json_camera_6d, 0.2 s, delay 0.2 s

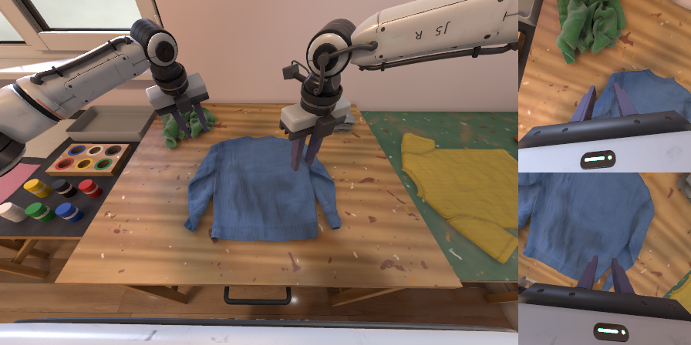R 110 -27 483, 1 60 80, 91 -34 24, 32. L -195 -131 582, -1 41 91, 89 -41 20, 43. Base. Camera 1306, 0 -63 -77
{"right": {"position": [0.110, -0.027, 0.483], "rotation": [-0.419, -0.724, 0.548, 0.908, -0.341, 0.243], "gripper": 0.032}, "left": {"position": [-0.195, -0.131, 0.582], "rotation": [-0.459, -0.810, 0.364, 0.888, -0.415, 0.197], "gripper": 0.043}, "base": [0.000, 0.000, 0.000]}

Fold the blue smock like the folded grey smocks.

{"right": {"position": [0.049, 0.013, 0.453], "rotation": [-0.211, -0.762, 0.612, 0.977, -0.167, 0.129], "gripper": 0.032}, "left": {"position": [-0.187, -0.134, 0.592], "rotation": [-0.283, -0.885, 0.370, 0.959, -0.262, 0.108], "gripper": 0.043}, "base": [0.000, 0.000, 0.000]}
